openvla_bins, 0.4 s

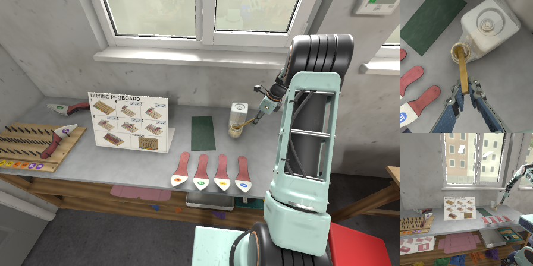R 285 -56 852, -18 56 81, 53 -64 56, 11. Base. Head 6 49. Camera 757, 0 -66 -75

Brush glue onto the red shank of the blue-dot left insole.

112 111 120 107 153 104 17 128 128 128 128 128
